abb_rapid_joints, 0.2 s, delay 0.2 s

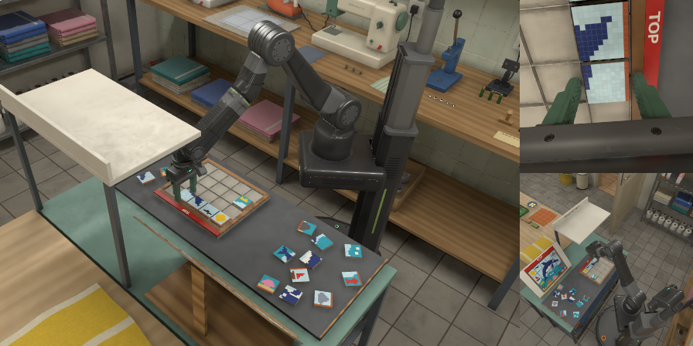R joints -36 53 76 0 52 74, 556 276 43, -1 0 -100, 63 78 -1, 56. Torso joints 452. Base. Camera 359 1421 1081, -2 -77 -63, -100 -2 6
MoveAbsJ [-35.6,53.0,75.5,0.2,51.7,74.2], vmax, fine, tool0;
g_MoveTo 56.1;
Set_torso [452.1];
Set_base [0.0,0.0,0.0];

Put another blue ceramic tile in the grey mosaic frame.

MoveAbsJ [-37.7,50.4,76.6,0.1,52.9,72.2], vmax, fine, tool0;
Set_base [-0.1,0.0,0.0];
